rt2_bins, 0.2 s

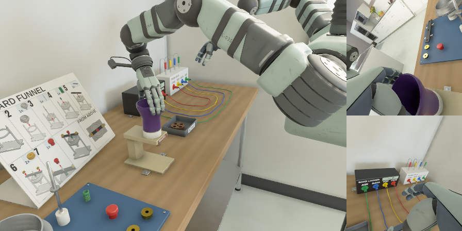R 537 -208 1078, 35 37 -86, 72 -70 -1, 73, tips 13 -3 104, 20 82 105, 5 82 105, -8 34 55. L 503 170 1013, -1 -3 -100, 88 -47 0, 81, tips 14 17 100, 18 -96 101, 3 -95 102, -11 -96 99. Base. Camera 22 684 1289, 55 -73 -40, -81 -59 -3

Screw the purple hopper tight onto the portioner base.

0 128 128 128 128 128 128 27 128 128 128 128 128 128 128 128 128 128 128 128 128 128 128 128 128 128 0 126 129 128 128 128 128 128 127 128 128 127 127 128 128 128
